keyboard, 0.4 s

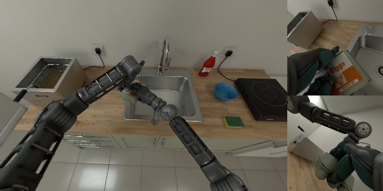R -51 517 374, -54 62 57, -52 -78 35, 60, tips 15 8 124, 21 84 126, 4 83 125, -12 78 122. L -73 549 416, 31 94 -16, 81 -35 -47, 0, tips 64 -96 79, 23 -80 105, 5 -84 111, -14 -78 106. Base. Head 15 55. Camera 766, 0 82 57, 100 0 0

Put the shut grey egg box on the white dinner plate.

R> w1 x2 B 27 -113 -0.3
